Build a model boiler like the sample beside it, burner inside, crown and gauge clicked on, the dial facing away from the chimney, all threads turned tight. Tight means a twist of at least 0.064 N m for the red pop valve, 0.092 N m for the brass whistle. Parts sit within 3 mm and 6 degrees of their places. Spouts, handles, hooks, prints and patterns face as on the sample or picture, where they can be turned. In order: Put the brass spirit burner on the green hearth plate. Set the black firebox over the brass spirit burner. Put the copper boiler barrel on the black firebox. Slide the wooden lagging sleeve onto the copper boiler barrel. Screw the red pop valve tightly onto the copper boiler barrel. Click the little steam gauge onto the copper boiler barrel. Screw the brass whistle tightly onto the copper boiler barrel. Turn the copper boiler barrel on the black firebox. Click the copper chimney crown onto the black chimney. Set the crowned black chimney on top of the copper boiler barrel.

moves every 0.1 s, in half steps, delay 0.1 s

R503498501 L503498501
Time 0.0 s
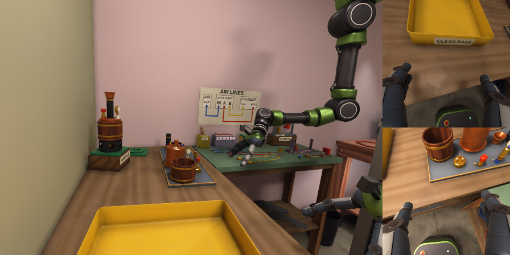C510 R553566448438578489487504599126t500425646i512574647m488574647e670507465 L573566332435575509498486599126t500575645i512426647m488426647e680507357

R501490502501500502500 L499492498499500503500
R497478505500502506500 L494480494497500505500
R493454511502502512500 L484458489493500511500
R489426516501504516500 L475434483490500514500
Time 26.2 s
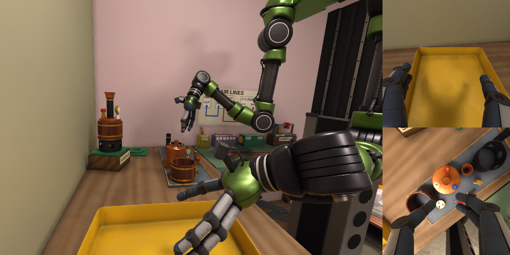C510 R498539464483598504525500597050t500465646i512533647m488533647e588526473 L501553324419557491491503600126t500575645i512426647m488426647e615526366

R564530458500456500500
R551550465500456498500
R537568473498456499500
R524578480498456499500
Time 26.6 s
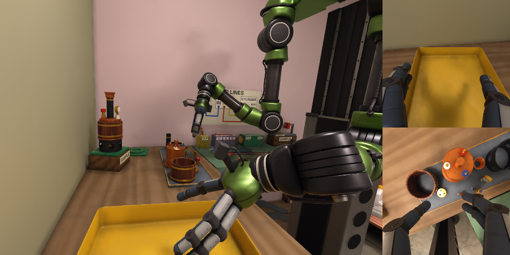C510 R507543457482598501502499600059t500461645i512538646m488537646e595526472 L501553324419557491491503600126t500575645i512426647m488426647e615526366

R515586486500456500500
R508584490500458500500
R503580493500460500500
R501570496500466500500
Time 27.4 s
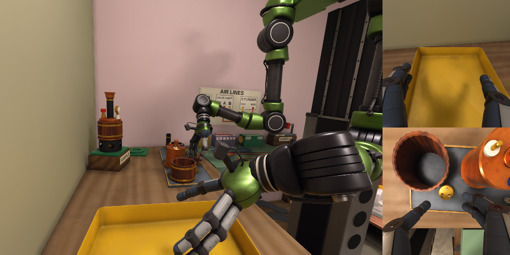C510 R510567453484599493459500591059t500461645i512538646m488538646e597526473 L500553324419558491491503600126t500575645i512426647m488426647e614526366

hold
hold
R500516500
R497534497500498502500
R495550495
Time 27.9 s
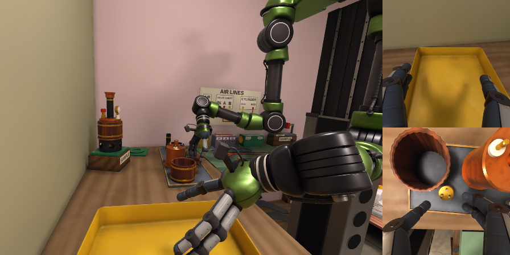C510 R510568453484599493459500591059t500461645i512538646m488538646e597526473 L501553324419557491491503600126t500575645i512426647m488426647e615526366

R493558496t500504500i500496500m500496500
R493554496498500500500t500505500i500495500m500495500
R493546497
R498530499t500505500i500495500m500495500
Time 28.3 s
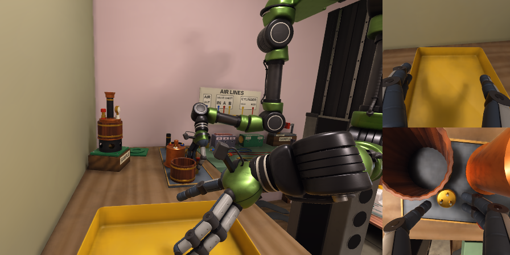C510 R508577452484598493458499591054t500464645i512535646m488535646e596526473 L501553324419558491491503600126t500575645i512426647m488426647e615526366

Rt500505500i500495500m500495500
Rt500505500i500495500m500495500
Rt500505500i500495500m500495500
Rt500505500i500495500m500495500
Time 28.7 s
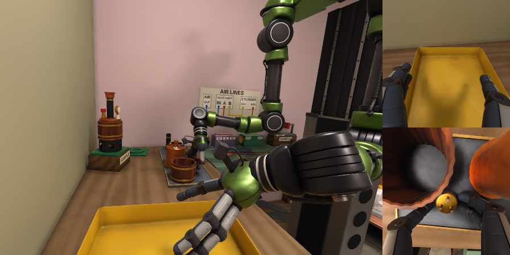C510 R508581452484598492458500591044t500469645i512530646m488530646e596526473 L500553324419557491491503600126t500575645i512426647m488426647e615526366

Rt500505500i500495500m500495500
Rt500499500i500495500m500501500
Rt500501500i500499500m500499500
R500490500t500506498i500496499m500495499
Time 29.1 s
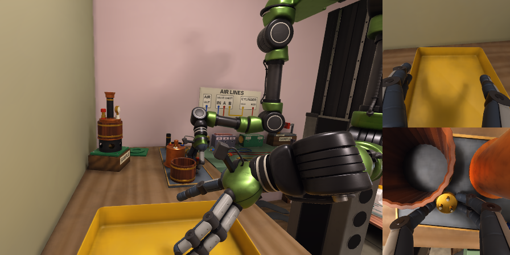C510 R508581452484598493458500591038t500471646i512526647m488528647e596526473 L501553324419557491491503600126t500575645i512426647m488426647e615526366

R500476500t500512497i500493498m500491498
R502450500500502500500t500512497i500492498m500491498
R502424501502506500500t500507499i500495499m500494499
R499402502504514499500t500505499i500496499m500495499
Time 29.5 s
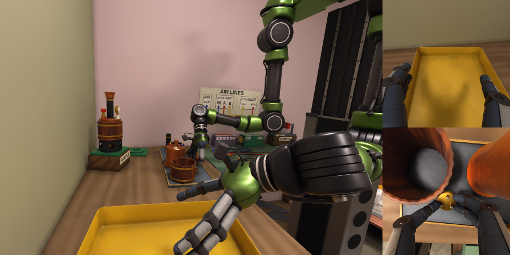C510 R508576452484598493459500591021t500482643i512520645m488520645e596526473 L500553324419558491491503600126t500575645i512426647m488426647e615526366

R493390506506526499500t500504499i500495499m500495499
R482386512507538496500t500498503i500500502m500500502
R470388521507544496500t500499503i500499502m500499502
R454398533507546496500t500499503i500499502m500499502
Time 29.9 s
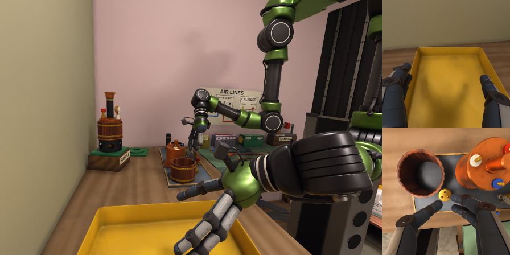C510 R506558453484599499474497596016t500483644i512517646m488517646e594526473 L501553324419557491491503600126t500575645i512426647m488426647e615526366

R439412545507546496500t500504500i500496500m500496500
R425430557507546496500t500505500i500495500m500495500
R414448563506544499500t500505500i500495500m500495500
R407466569506546499500t500505500i500495500m500495500
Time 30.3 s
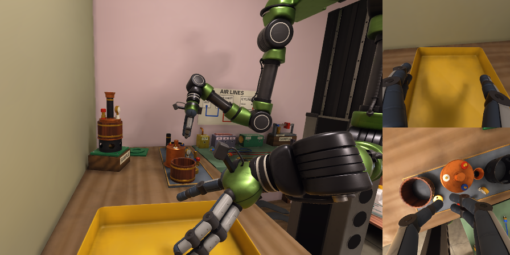C510 R495544461487599507500493600010t500486645i512514646m488514647e581526473 L500553324419557491491503600126t500575645i512426647m488426647e614526366

R404482572504546501500t500505500i500495500m500495500
R402496574504546501500t500505500i500495500m500495500
R400508575504546501500t500505500i500495500m500495500
R400516575504546501500i500495500m500495500
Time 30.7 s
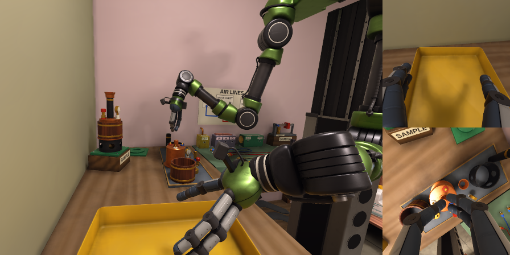C510 R478541473491599512526491596000t500492646i512508647m488509647e566524475 L500553324419558491491503600126t500575645i512426647m488426647e615526366

R400524575503546503500t500505498i500496499m500496499
R400532575503544503500t500509496i500493497m500493497
R400538575501544504500t500513494i500491496m500490496
R402544572501546506500t500509496i500493497m500493497
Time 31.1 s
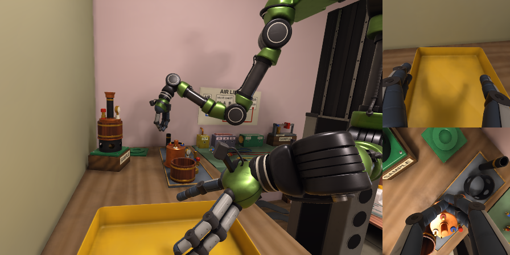C510 R461546486494599515551490585000t500496644i512504646m488505646e554520478 L500553324419558491491503600126t500575645i512426647m488426647e615526366

R402550574500546508500t500502499i500498499m500498499
R406556571500546508500t500500501i500499500m500499500
R406560571498544509500t500501500
R409566569498544511500
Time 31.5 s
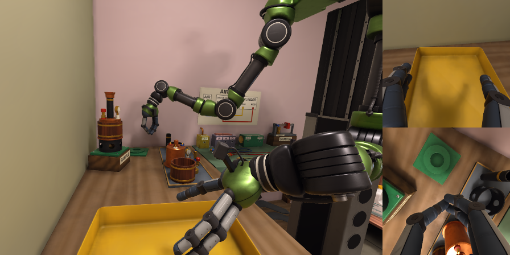C510 R444554499496599516572492569000t500496645i512505646m488505646e544515482 L500553324419558491491503600126t500575645i512426647m488426647e615526366

R413572566498542511500t500501499m500499499
R422574560498540511500
R435572548498536511500
R453564536498528511500t500502499i500498499m500498499
